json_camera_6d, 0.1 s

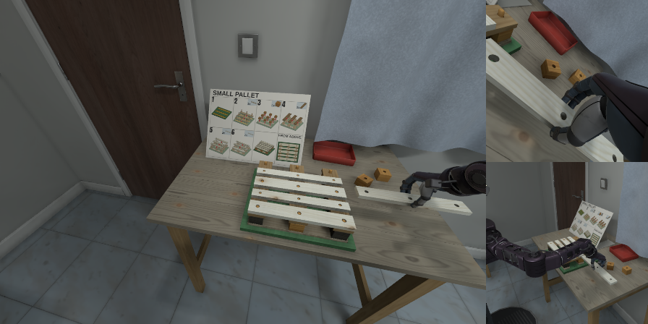R 479 103 523, 0 79 62, 20 -60 77, 35, tips 13 16 104, 20 64 105, 5 63 105, -8 36 47, -18 35 43. Base. Camera 485, 0 -79 -61
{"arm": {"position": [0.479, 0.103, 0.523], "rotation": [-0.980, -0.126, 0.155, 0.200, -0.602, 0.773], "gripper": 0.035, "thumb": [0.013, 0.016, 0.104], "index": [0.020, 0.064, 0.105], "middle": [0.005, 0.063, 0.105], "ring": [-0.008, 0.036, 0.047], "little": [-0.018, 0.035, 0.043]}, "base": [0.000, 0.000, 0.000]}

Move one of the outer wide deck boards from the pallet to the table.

{"arm": {"position": [0.486, 0.145, 0.550], "rotation": [-0.980, -0.125, 0.158, 0.201, -0.601, 0.773], "gripper": 0.020, "thumb": [0.015, 0.036, 0.099], "index": [0.019, 0.053, 0.103], "middle": [0.005, 0.053, 0.103], "ring": [-0.008, 0.035, 0.047], "little": [-0.018, 0.035, 0.043]}, "base": [0.000, 0.000, 0.000]}
